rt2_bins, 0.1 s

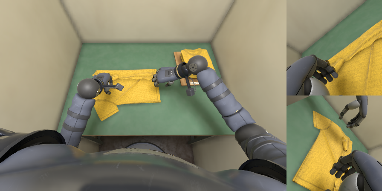R 475 -44 910, 20 3 -98, -7 100 2, 32, tips 15 23 124, 21 70 125, 4 70 125, -13 71 122, -27 73 109. L 422 225 909, 5 0 -100, -99 -15 -5, 37, tips 15 -21 124, 21 -73 125, 4 -73 125, -12 -73 122, -27 -76 109. Base. Head 7 63. Camera 112 8 1486, 45 6 -89, 13 -99 0

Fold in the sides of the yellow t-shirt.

0 125 130 123 128 127 131 170 128 128 128 128 128 128 128 128 128 128 128 128 128 128 128 117 132 123 128 128 134 155 128 128 128 128 128 128 128 128 128 128 128 128 128 128 128 128 128 128 128 128
